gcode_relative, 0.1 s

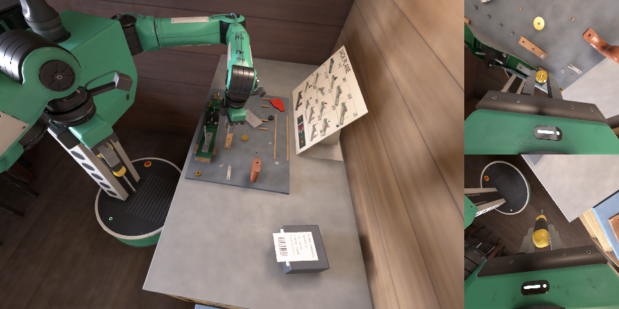R 376 -256 335, 0 1 -100, 94 -35 -1, 28. L 539 86 145, -14 2 -99, 54 -83 -9, 24. Base. Camera 694 -435 716, -15 57 -81, 95 31 4

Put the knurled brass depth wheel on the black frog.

T1 G91 G1 X0.0 Y0.0 Z0.0 A0.0 B0.0 C0.0 S0.2
T2 G91 G1 X-9.9 Y4.8 Z-0.3 A0.8 B1.3 C-9.0 S0.0
